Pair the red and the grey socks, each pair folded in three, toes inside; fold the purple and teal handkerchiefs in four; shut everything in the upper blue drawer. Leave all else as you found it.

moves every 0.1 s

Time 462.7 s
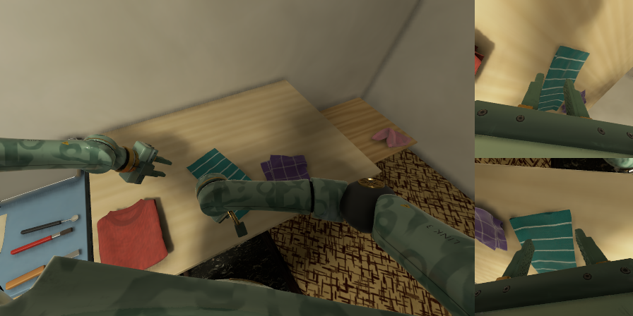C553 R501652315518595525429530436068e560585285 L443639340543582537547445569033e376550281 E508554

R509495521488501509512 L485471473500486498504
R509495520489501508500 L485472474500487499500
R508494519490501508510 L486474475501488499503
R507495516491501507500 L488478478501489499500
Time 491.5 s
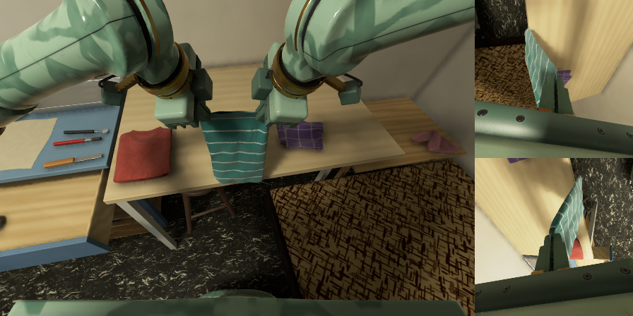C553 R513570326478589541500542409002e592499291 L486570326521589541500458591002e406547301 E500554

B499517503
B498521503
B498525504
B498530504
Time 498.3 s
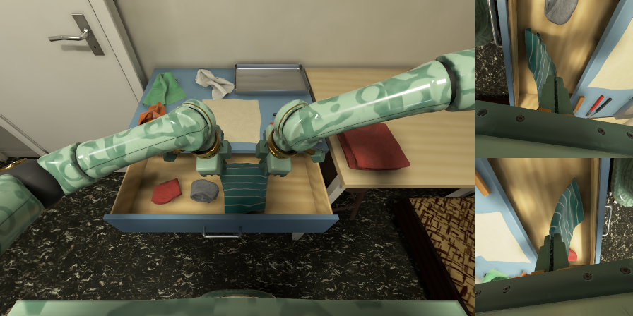C553 R518620330480595523499524403002e591531302 L492620330521595523502476597002e413578291 E500554

R500518523501500500500 L500518524
R500515521503500500500 L500516522503500500500
R500514521505500500500 L500514521505500500500
R500513520505500500500e494510502 L500513521506499499500
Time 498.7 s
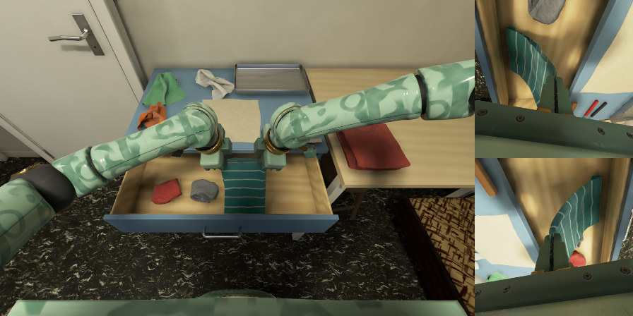C553 R518627339480594527499528404002e589537303 L492627340521594527502472596002e416581291 E500554

R500513520505500500500e493509502 L500513521505499499500
R500514520505500500500 L500514520505500500500
R500514520505500500500 L500514520506500500500
R501515519506500500500 L500515519507500500500
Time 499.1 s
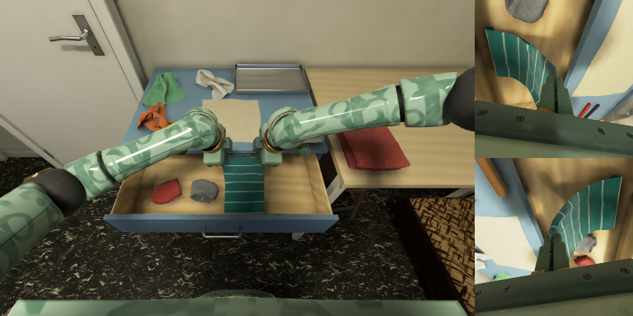C553 R519634348480592534499535406002e585543304 L492634349521592534501465594002e420584290 E500554

R500516518507500500500 L500516519507500500500
R500517518508500500500 L500517519507500500500
R500514515507500500500 L500514515507500500500
R500507508 L500507508
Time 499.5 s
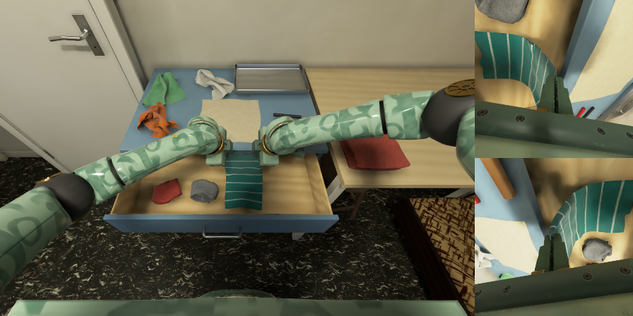C554 R519640355480588542500543410002e582550304 L492641356521588542501457590002e423586289 E500554

hold
hold
hold
hold
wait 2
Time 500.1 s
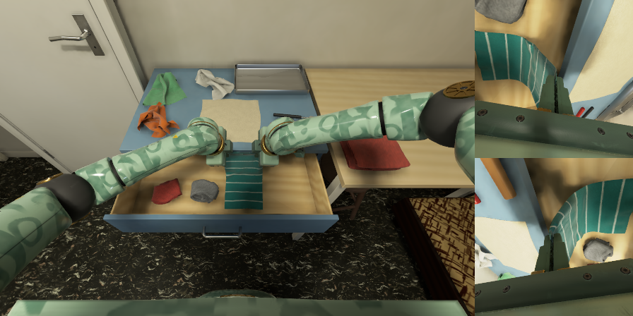C553 R519640355480588543499544410002e582551304 L492641356521588543501456590002e423586289 E500554

R501509500 L501510500499500500500
R502520500498501500500 L502520500498500500500
R503524499 L503523499498500500500
R503523499498500501500 L503522499498500500500
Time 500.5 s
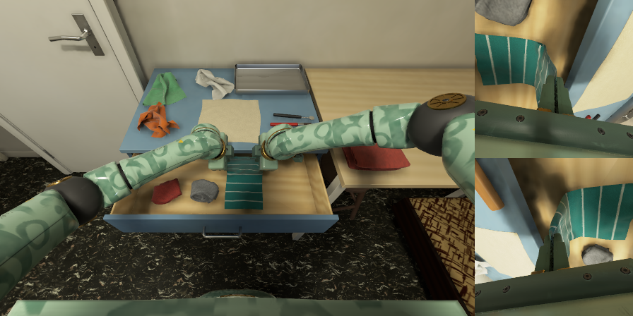C554 R520649355480589541499541409002e580555304 L493649356521589540501459591002e426588288 E500554

R503523499498500501500 L503522500498501500500
R502523498497500500500 L502523499498501500500
R502521492496501500500 L502521492496500500500
R502518484494501500500 L501519485494500500500
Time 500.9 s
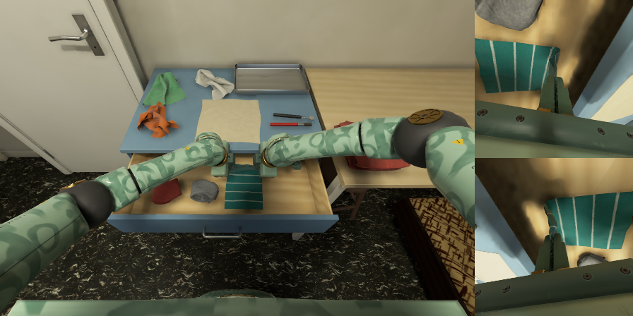C554 R521659353480591536498536407002e578562302 L494659354521591535502464593002e430590287 E500554

R502517481492500500500 L501517481492501500500
R501517481492500500500e499512496 L501517481492500500500
R501517481492500500500e500513495 L501517482492500500500
R501515482492500500500 L500515482491500500500
